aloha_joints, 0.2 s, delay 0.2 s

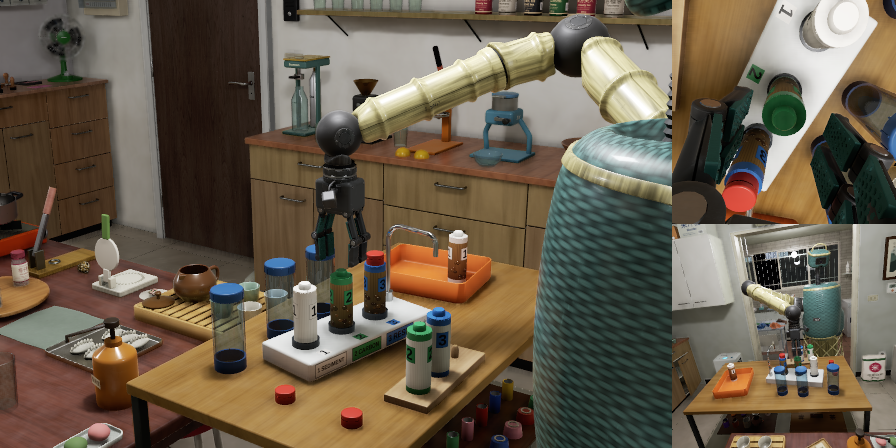R joints 118 26 60 102 113 71 -43, 725 -23 1091, -1 0 -100, 95 31 -1, 62. Torso joints 711. Base. Camera -454 936 1616, 74 -60 -29, -63 -78 -1
[2.065, 0.456, 1.053, 1.776, 1.972, 1.233, -0.748, 0.55, 0.711, 0.000, 0.000, 0.000]

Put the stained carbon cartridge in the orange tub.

[2.047, 0.453, 1.039, 1.784, 1.950, 1.209, -0.737, 0.55, 0.711, 0.000, 0.000, 0.000]
